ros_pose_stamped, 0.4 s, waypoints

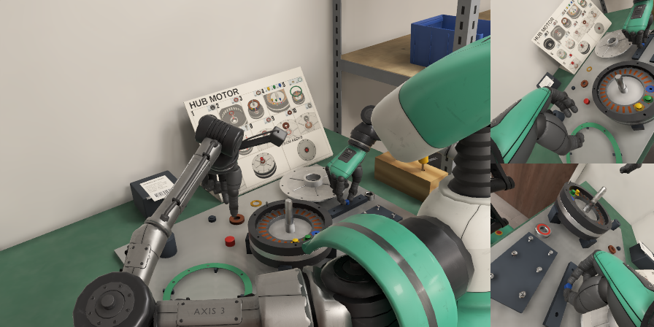R 525 -222 40, 0 0 -100, 1 100 0, 1, tips 16 36 123, 16 59 124, 7 45 62, -10 42 56, -22 42 51. L 469 147 215, -1 1 -100, -91 41 1, 36, tips 15 -21 124, 24 -73 125, 6 -72 125, -10 -40 66, -21 -39 60. Base. Camera -269 554 742, 76 -46 -46, -56 -83 -9
right_pose: {position: {x: 0.5250, y: -0.2221, z: 0.0398}, orientation: {x: -0.003, y: -1.000, z: -0.001, w: 0.000}}
right_gripper: {position: 0.0012}
right_thumb: {thumb_x: 0.0155, thumb_y: 0.0356, thumb_z: 0.1228}
right_index: {index_x: 0.0159, index_y: 0.0587, index_z: 0.1242}
right_middle: {middle_x: 0.0065, middle_y: 0.0448, middle_z: 0.0624}
right_ring: {ring_x: -0.0099, ring_y: 0.0422, ring_z: 0.0559}
right_little: {little_x: -0.0218, little_y: 0.0416, little_z: 0.0506}
left_pose: {position: {x: 0.4688, y: 0.1466, z: 0.2148}, orientation: {x: 0.542, y: -0.840, z: -0.007, w: 0.004}}
left_gripper: {position: 0.0361}
left_thumb: {thumb_x: 0.0146, thumb_y: -0.0214, thumb_z: 0.1243}
left_index: {index_x: 0.0240, index_y: -0.0727, index_z: 0.1249}
left_middle: {middle_x: 0.0061, middle_y: -0.0723, middle_z: 0.1250}
left_ring: {ring_x: -0.0098, ring_y: -0.0404, ring_z: 0.0664}
left_little: {little_x: -0.0211, little_y: -0.0395, little_z: 0.0599}
base: {forward: 0.0000, left: 0.0000, turn_left: 0.000}

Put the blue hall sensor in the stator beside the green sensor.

right_pose: {position: {x: 0.5249, y: -0.2220, z: 0.0465}, orientation: {x: -0.003, y: -1.000, z: -0.001, w: 0.000}}
right_gripper: {position: 0.0000}
right_thumb: {thumb_x: 0.0157, thumb_y: 0.0417, thumb_z: 0.1212}
right_index: {index_x: 0.0168, index_y: 0.0523, index_z: 0.1219}
right_middle: {middle_x: 0.0065, middle_y: 0.0448, middle_z: 0.0622}
right_ring: {ring_x: -0.0101, ring_y: 0.0424, ring_z: 0.0558}
right_little: {little_x: -0.0214, little_y: 0.0416, little_z: 0.0504}
left_pose: {position: {x: 0.4687, y: 0.1464, z: 0.2148}, orientation: {x: 0.542, y: -0.840, z: -0.007, w: 0.004}}
left_thumb: {thumb_x: 0.0146, thumb_y: -0.0208, thumb_z: 0.1243}
left_index: {index_x: 0.0240, index_y: -0.0726, index_z: 0.1249}
left_middle: {middle_x: 0.0061, middle_y: -0.0724, middle_z: 0.1258}
left_ring: {ring_x: -0.0098, ring_y: -0.0405, ring_z: 0.0659}
left_little: {little_x: -0.0209, little_y: -0.0386, little_z: 0.0604}
base: {forward: 0.0000, left: 0.0001, turn_left: 0.000}
